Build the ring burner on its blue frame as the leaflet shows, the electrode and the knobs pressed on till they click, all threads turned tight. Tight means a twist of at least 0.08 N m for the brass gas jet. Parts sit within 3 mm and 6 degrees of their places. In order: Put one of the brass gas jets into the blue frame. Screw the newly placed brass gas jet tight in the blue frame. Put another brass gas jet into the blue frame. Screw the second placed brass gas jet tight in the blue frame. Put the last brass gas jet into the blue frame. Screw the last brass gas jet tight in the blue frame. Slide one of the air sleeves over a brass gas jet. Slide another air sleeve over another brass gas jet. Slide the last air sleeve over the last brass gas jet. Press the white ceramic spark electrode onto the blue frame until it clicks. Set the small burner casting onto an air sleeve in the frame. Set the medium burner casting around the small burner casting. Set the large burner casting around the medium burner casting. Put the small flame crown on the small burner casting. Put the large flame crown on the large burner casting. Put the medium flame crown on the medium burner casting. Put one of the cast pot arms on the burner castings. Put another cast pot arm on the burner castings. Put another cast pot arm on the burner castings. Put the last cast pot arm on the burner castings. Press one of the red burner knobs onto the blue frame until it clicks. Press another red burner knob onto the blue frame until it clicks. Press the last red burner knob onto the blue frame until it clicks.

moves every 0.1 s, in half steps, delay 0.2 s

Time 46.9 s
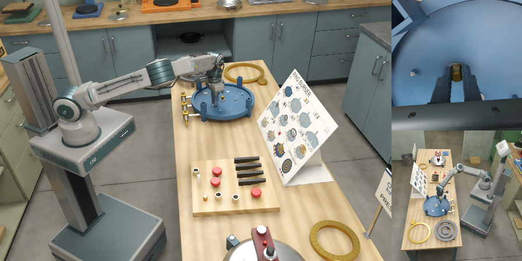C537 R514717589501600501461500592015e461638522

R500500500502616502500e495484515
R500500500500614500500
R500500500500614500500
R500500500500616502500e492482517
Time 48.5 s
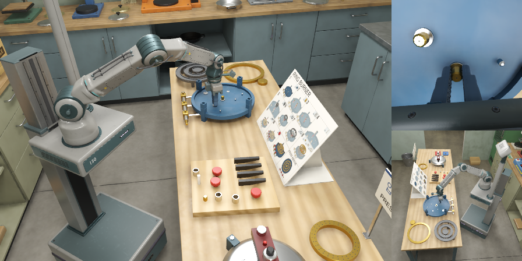C537 R514717589501600501512500401015e453622538

R500500500500612500500e488490521
R500500500502592500500
R500500500502566500510
R500500500500536500500
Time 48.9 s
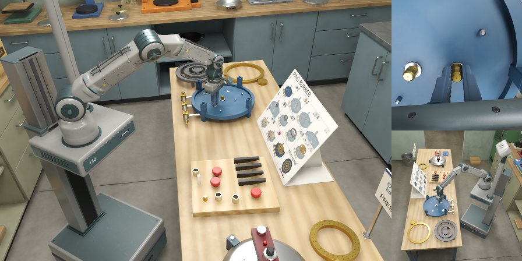C537 R514717589501600500436501423015e450619543

hold
hold
R500498500500496500500
R500498500500478500500
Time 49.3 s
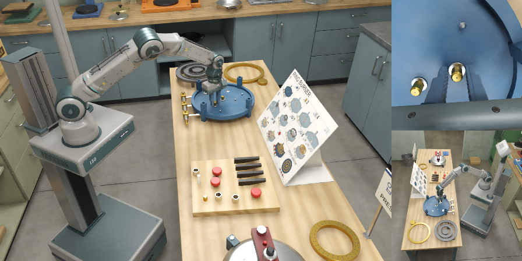C537 R514717589501600501415502447025e449618545

R500500500500452500500
R500502500500422500500
R500500500500398500500
R500498498500388498500
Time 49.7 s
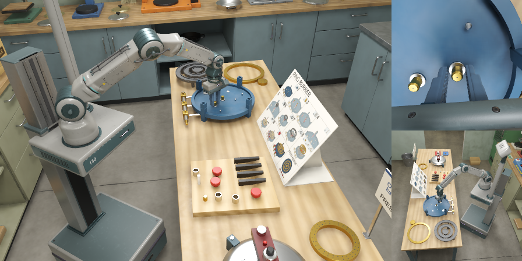C537 R514717590501600501425501434025e450619544

R500498498500386498500
R500500500500384500500e515518470
R500502500498384500500
R500500500500386500500
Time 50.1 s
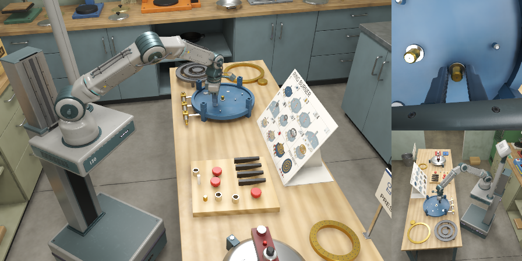C537 R514717589502600501492501400025e452621539

R498500500500386500500
R500498498500386498500e513518475
R500500500500386498500
R500500498500386498500
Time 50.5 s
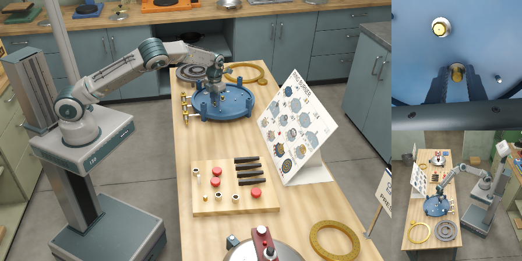C537 R514717589501600501568500427025e455625534

R500500500498384498500
R500500500498384500500
R500500500500386500500e512524479
R500500498500386500500
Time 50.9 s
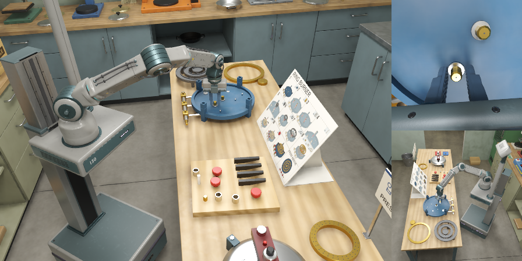C537 R514717589502600501600498501025e457628529

R500500498500384498500
R500500500500384498500
R500500500500386500500e508524483
R500500500500386500500
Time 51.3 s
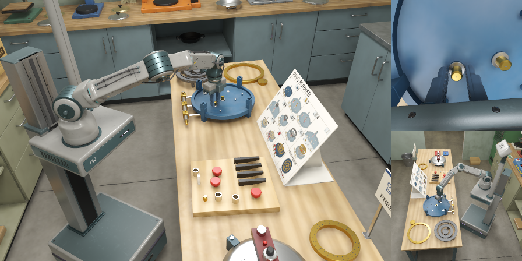C537 R514717589501600501567499574025e459633525

R500500500500386498500
R498500500500384498500
R498500500500388500500e507524489
R500500500500408500500
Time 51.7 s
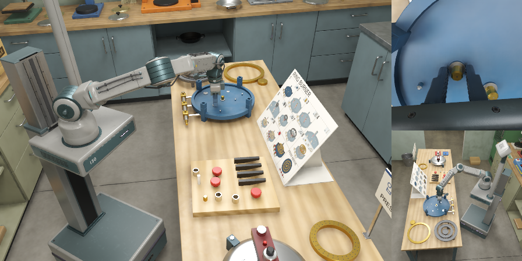C537 R515717589501600501501499600025e461637522

R500500500500434500500
R500498500500464498500
hold
R500500500500498500500
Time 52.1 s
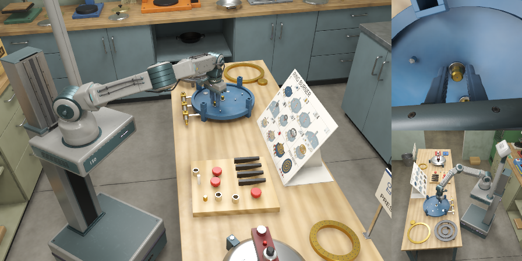C537 R514717589501600501431500573025e462640521

hold
hold
R500500500500500500475
hold
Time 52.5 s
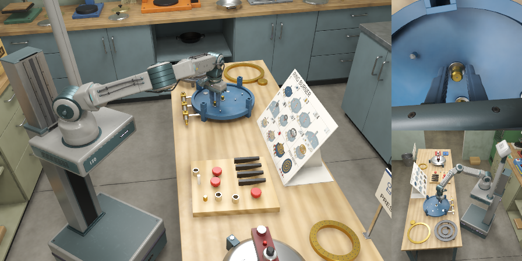C537 R514717589501600501427500568025e462640521

hold
hold
R500500500500504500500
R500500500500524500500
R500500500500548500500
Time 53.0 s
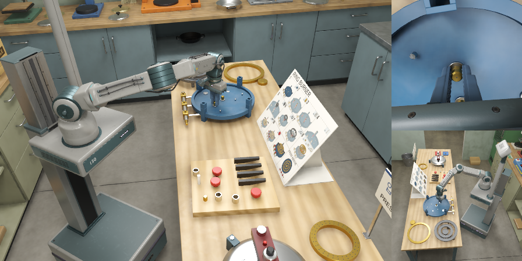C537 R514717589501600501427500568015e462640521

R500500500500578500500e496490504
R500500500500602500500
R500500500502612502500
R500500500502614502500e495482509
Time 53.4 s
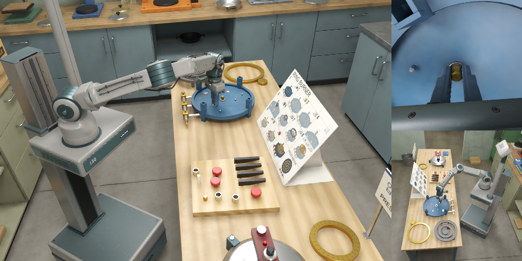C537 R514717589501600500453500588015e461639522

R500500500500614502500
R500500500500616500500
R500500500500616500500e493484511
R500500500502616500500
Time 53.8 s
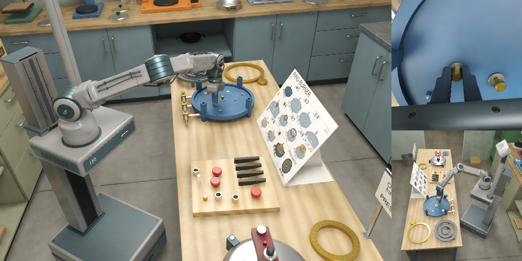C537 R514717589501600501532499595015e460635524

R500500500502614500500
R500500500500614502500
R500500500500614502500
R500500502500616500500
